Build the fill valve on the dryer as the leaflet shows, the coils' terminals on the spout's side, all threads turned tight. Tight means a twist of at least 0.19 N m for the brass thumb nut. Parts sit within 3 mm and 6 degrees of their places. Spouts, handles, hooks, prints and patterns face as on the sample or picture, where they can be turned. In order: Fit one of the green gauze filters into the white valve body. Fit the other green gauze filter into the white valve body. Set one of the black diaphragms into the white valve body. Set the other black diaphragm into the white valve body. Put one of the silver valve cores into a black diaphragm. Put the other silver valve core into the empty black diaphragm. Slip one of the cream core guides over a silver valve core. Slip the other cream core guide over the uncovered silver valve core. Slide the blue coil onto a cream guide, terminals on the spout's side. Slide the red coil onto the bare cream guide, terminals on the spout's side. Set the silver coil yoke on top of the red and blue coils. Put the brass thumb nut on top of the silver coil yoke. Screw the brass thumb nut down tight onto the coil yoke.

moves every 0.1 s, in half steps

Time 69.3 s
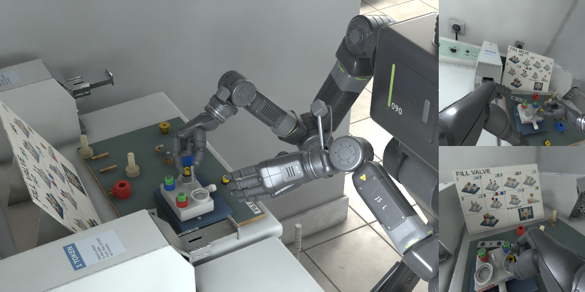C536 R473761586492577437401500513002t515534624i516557625m507545564r490542557l478541552e553778640 L512731545457557569585500553096t515512623i521394624m504394625r487393622l472396602e599740470

hold
hold
hold
R498504498
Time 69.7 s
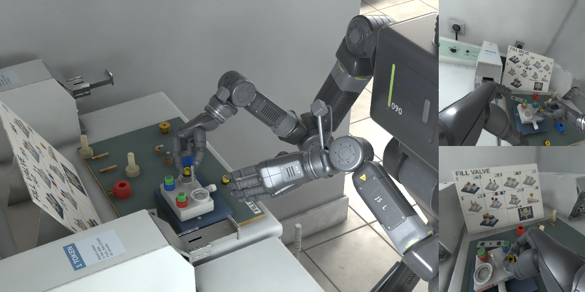C536 R473761586492577437401500513002t515534624i516557625m507545564r490542557l478541552e553778641 L512731545457557569585500553096t515512623i521394624m504394625r487393622l472396602e599740470

R498510498
R500514498
R500516500
R502516500
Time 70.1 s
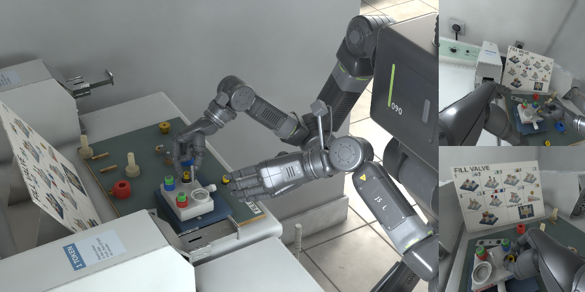C536 R473765585492577437401500513002t515534624i516557625m507545564r490542557l478541552e555779641 L512731545457557569585500553096t515512623i521394624m504394625r487393622l472396602e599740470

R502514500
R502508500
R502504500500502500500
hold
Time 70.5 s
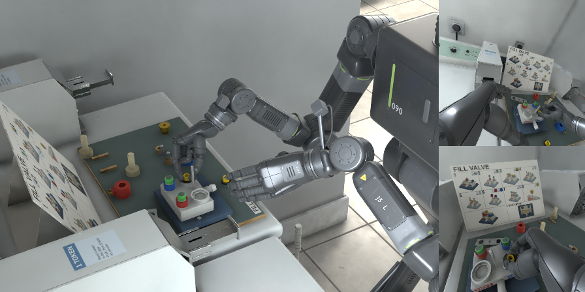C536 R473766585491577436401500514002t517534624i516557626m507545564r490542557l478541552e556779641 L512731545456557569585500553096t515512623i521394624m504394625r487393622l472396602e599740470

hold
Rt500504499i501495499
R502500500t500501500i500498500
Rt500499500i500501500
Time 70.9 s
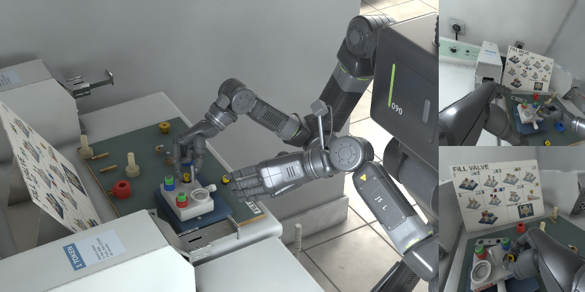C536 R473766585491577436401500514002t517534624i516558626m507545564r490542557l478541552e556779641 L512731545457557569585500553096t515512623i521394624m504394625r487393622l472396602e599740470

R500498500t500498500
Rt500498500i500502500
Rt500497500i500503500
Ri499503500
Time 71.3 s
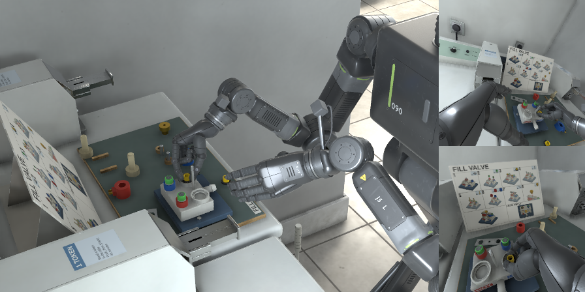C536 R473766586491577437401500514005t517532624i517559625m507545564r490542557l478541552e556779641 L512731545457557569585500553096t515512623i521394624m504394625r487393622l472396602e599740470

Ri499503500
Rt499498500i499503500
hold
Li499500500m500513500r500505501
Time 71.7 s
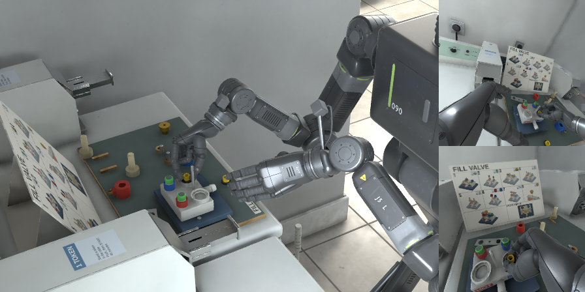C536 R473766585491577437401500514005t517532623i516559625m507545564r490542557l478541552e556779641 L512731545457557569585500553096t515512623i521394624m504394625r487393622l472396602e599740470

Ri499503501 Li496500500m500539491r500528499l501515506
Rt499498501i499504501 Li495500500m501556468r501560478l505546502
Rt499497501 Li495500500m502546454r502559452l507563478
Lm502523460r504534447l506547454
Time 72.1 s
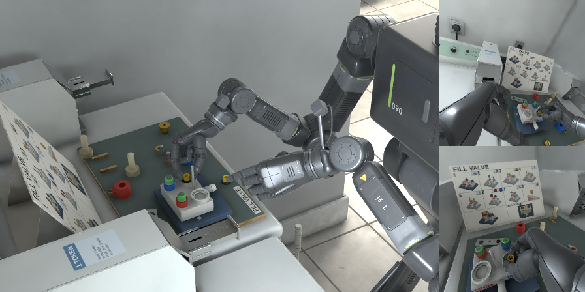C536 R473766585491577437401500514005t517532624i516560625m507545564r490542557l478541552e556779641 L512731545457557569585500553073t515512623i516395624m505454588r490458588l477454594e599740470

Lr502508466l504519457
Ll500500479
Ri499504501 Ll500498495
Rt499496501 Lm500500499r500500499l500500498
R502492500i499505501 L500504508t500495502i500511502l501500498
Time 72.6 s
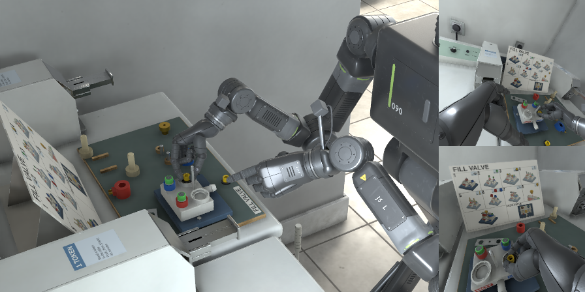C536 R473766585491577437401500514005t517532624i516560625m507545564r490542557l478541552e556779641 L512731545457557569585500553072t515512623i515395624m506456575r490460566l478460562e599740470

R502476502500498500500 L498514520498500500500t500489502i500517502
R493462511496492499500i500504501 L493532539497500497500t500489501i500516501
R480456526490482500500t500501500i501500500m500500502r500500502l500500501 L489550559495500497500t500488500i500511500
R467460548486474499500t500503500i500498500m500498504r500498503l501498503 L485562577493500494500t500490500i500511500
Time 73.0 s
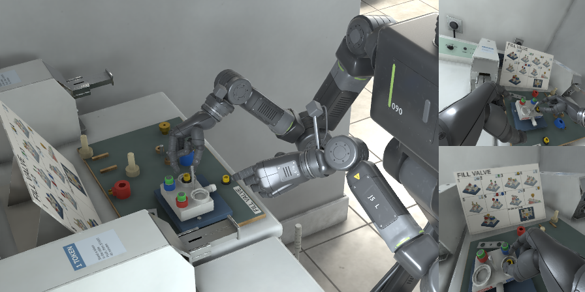C536 R472760587495575434400501508011t516529625i516565626m507545564r490542558l478541552e551777642 L510737552457559568585500553050t515500625i515413625m506456574r490460566l479461560e595744475

R454468568484468498500i500498499m500499503r500499506l500499503 L485568585491500494500t500489500i500512500e455534564
R448472577482464498500m500498505l501497504 L485570587491500494500t500489500i500511500e457532566
R446474578480464498500t499500500m500498504r500500504l501498503 L485572587491500496500t500490500i500512500e462532569
R451474573482466498500m500499504l501499503 L486570583491500496500t500490500i500511500e465532572
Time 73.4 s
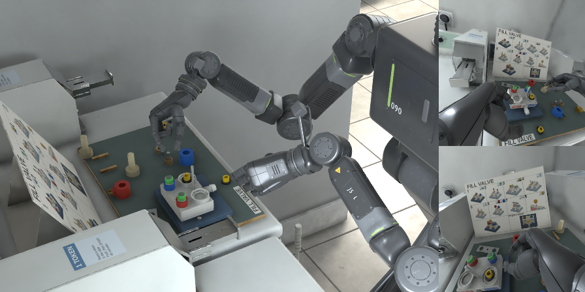C536 R462754602513566426401502484006t516531625i516563625m507542570r490541564l479538557e541770652 L507752570460565565585500553030t515487625i515427626m506456574r490460566l479461560e586751489

R454474568482468498500r500500502 L486568581491500496500t500491500i500506500e469528575
R461476555486472499500m500501502 L486570581493500494500t500490500i500504500e471526575
R473482539490480500500r500500501l500500501 L487566577493498494500t500500499i500503499e475522574
R487490522494490501500l500500501 L492554566495498497500t501490498i502513497m500500499r500500499l500500498e482516564
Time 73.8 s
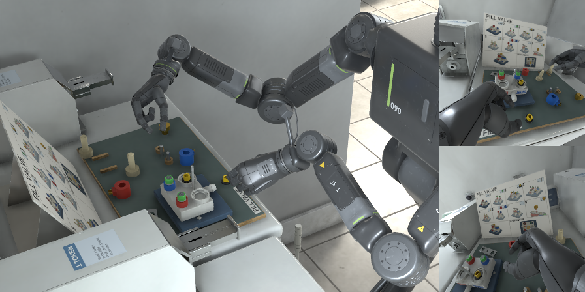C536 R454749614529558424406500465007t515531625i516563625m507542572r490540566l479539558e530760657 L503767586463570561585500553016t515477625i515434626m506456574r490460566l479461560e580756504

R496494509498496500500m499501502 L496536546496500499500t500498500i500501500m499500500r499500500l500500499e488510546
L499520524498500500500t500497501m500500501r500500501
L500508508t499500500i499497500m500500501r500500501
R502498498500500500500 Lt499498500i499497500
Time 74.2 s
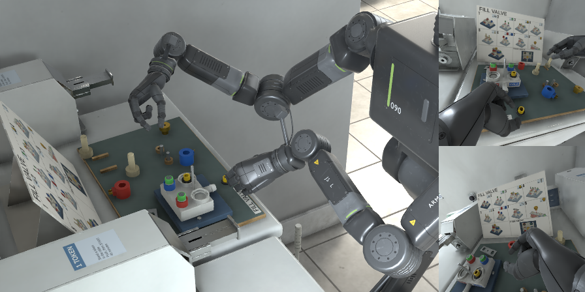C536 R453749615530557424407500463007t515531625i516563625m506543574r490540566l479538559e529759657 L502773593463572559585500553012t515474625i515437625m506456575r490460566l479461559e579758510

L502498500
hold
hold
R504498499
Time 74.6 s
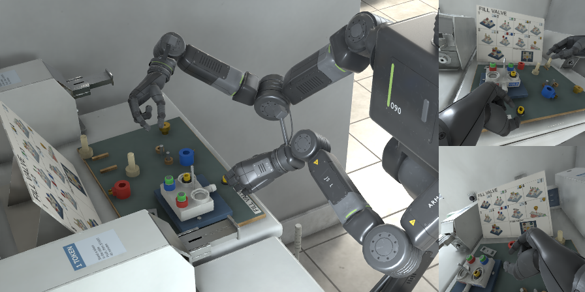C536 R453749615530557424407500463007t515531625i516563625m506543574r490540566l479538559e529759657 L502773593463572559585500553011t515472624i515435625m506456575r490460566l479461559e579758510

hold
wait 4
R505496497
hold
hold
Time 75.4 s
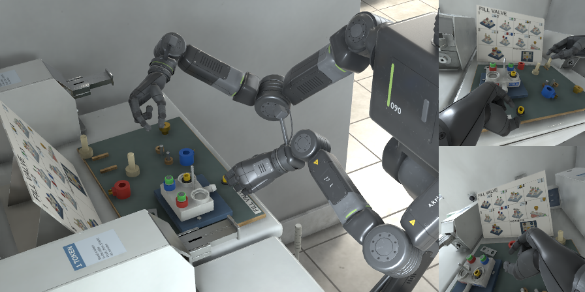C536 R453749615530557424407500463007t515531625i516563625m506543574r490540566l479538559e529759657 L502773593463572559585500553011t515472624i515435625m506456575r490460566l479461559e579758510

hold
L493502503498500500500
L484506509
L479512514e480484514
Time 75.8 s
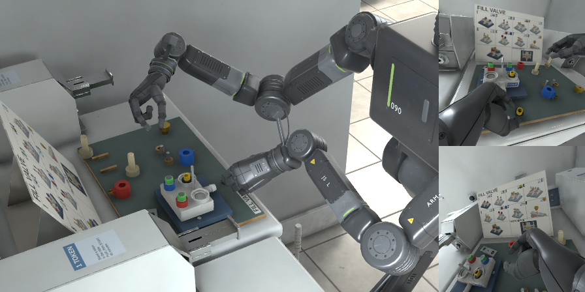C536 R453749615530557424407500463007t515531625i516563625m506543574r490540566l479538559e529759657 L500774594463572559585500553011t515472624i515435625m506456575r490460566l479461559e578757512

L479514514e474476507
L483512513e476476505
L492510510e484484507
L499504506e491490504
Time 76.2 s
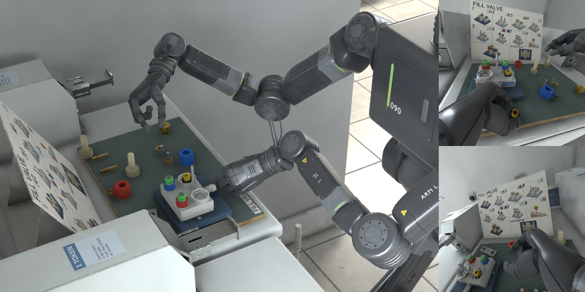C536 R453749615530557424407500463007t515531625i516563625m506543574r490540566l479538559e529759657 L497777597463572558585500553011t515472624i515435625m506456575r490460566l479461559e574753513

L502500500
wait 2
L502500498t500495500i500504500
Le493488496
Lt500495500i500504500
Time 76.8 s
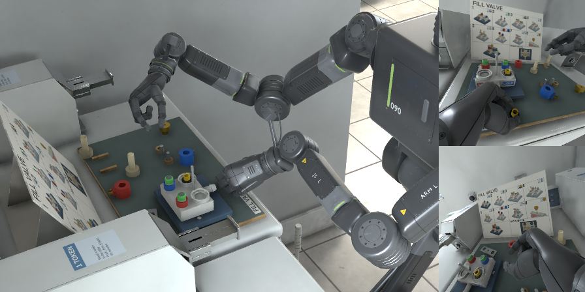C536 R453749615530557424407500463007t515531625i516563625m506543574r490540566l479538559e529759657 L497777597463572559585500553006t515469624i515438625m506456575r490460566l479461559e573752513

L502500498t500496500i500504500e489482495
Lt500496500i500504500
Lt500499500i500501500
Lt501495498i501505498m500500498r500500498l500500499
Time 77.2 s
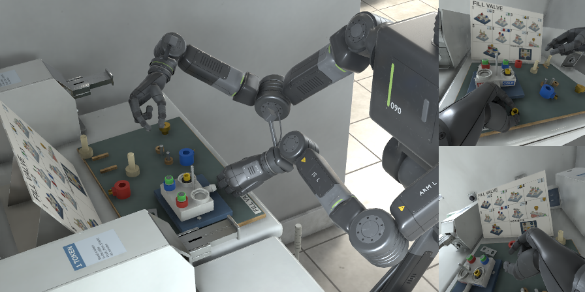C536 R453749615530557424407500463007t515531625i516563625m506543574r490540566l479538559e529759657 L496778597463572558585500553004t515467625i515440626m506456575r490460566l479461559e572750512

L502496500t500493497i501506497m500500497r500500497l500500497
L502482498t500492498i501508498m500500497
L501462496m500500497r500500497
L494440480m500500497r500500497l501499498e476454478
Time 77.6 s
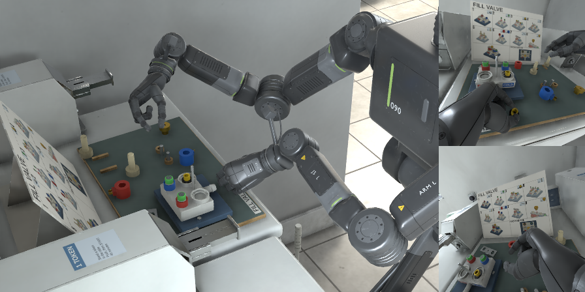C536 R453749615530557424407500463007t515531625i516563625m506543574r490540566l479538559e529759657 L496775597463572559585500553002t514466624i516440625m506456572r490460563l478461556e571749511

L484424462t501493498m500500497l501499498e469430462
L473414445m500500497r500500497l501499498e475426454
L469410436m500500497l500500498e488438454
L468412431e494442456
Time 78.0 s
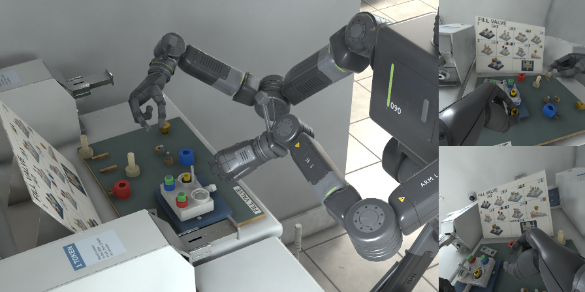C536 R453749615530557424407500463007t515531625i516563625m506543574r490540566l479538559e529759657 L491759587463572558585500553002t514466624i516441626m506456568r490460560l479459554e567736502

L467418429m500500497r500499498l500499498
L467450429
L467486429
L477534448t502493498m500500499r500498499
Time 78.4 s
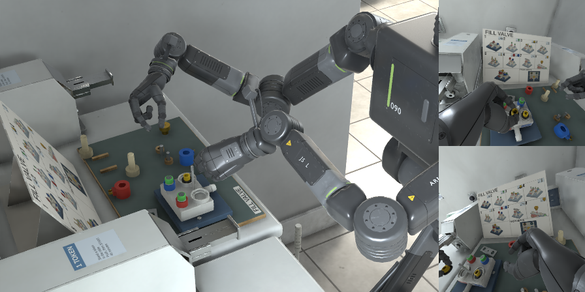C536 R453749615530557424407500463007t515531625i516563625m506543574r490540566l479538559e529759657 L484748573463572558585500553002t514466624i516441626m507456565r490459558l479459552e568729494

L487562468
L496566489e512530501
L501546496
L504522499
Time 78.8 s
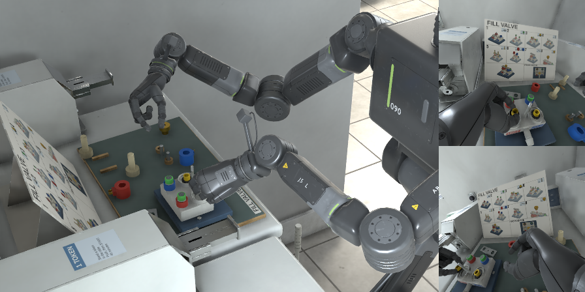C536 R453749615530557424407500463007t515531625i516563625m506543574r490540566l479538559e529759657 L482760569463572559585500553002t515466624i516441626m507456565r490458557l479458552e571734493

L504508499
R502496498
hold
L502498498
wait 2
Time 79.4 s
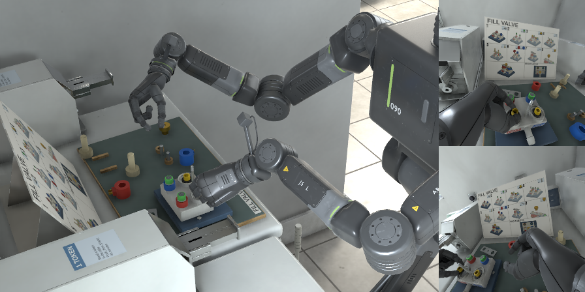C536 R453749615530557424407500463007t515531625i516563625m506543574r490540566l479538559e529759657 L482761569463572559585500553002t515466624i516441626m507456565r490458557l479458552e571735493

L502504498
L502510498
L502514498
L502512498
